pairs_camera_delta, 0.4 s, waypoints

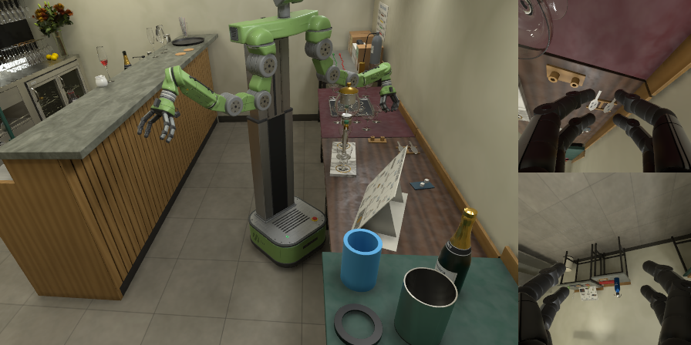R -410 -145 1312, -29 95 -13, 87 21 -44, 99, tips 19 -58 147, 18 58 147, -18 58 147, -18 -58 147. L 837 -402 2140, 16 99 3, 98 -16 12, 24, tips 19 20 147, 18 -20 147, -18 -20 147, -18 20 147. Base. Camera 1022, -7 -84 -53

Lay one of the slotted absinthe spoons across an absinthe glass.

R: position x=+0 y=+0 z=+0 rotation rx=+0.0 ry=+0.0 rz=-0.1 grip=+1 thumb thumb_x=+0 thumb_y=+0 thumb_z=+0 index index_x=+0 index_y=+0 index_z=+0 middle middle_x=+0 middle_y=+0 middle_z=+0 ring ring_x=+0 ring_y=+0 ring_z=+0 | L: position x=+20 y=+134 z=-92 rotation rx=+5.5 ry=+12.1 rz=+7.8 grip=-1 thumb thumb_x=+0 thumb_y=+0 thumb_z=+0 index index_x=+0 index_y=+0 index_z=+0 middle middle_x=+0 middle_y=+0 middle_z=+0 ring ring_x=+0 ring_y=+0 ring_z=+0 | base forward=+0 left=+0 turn_left=+0.0
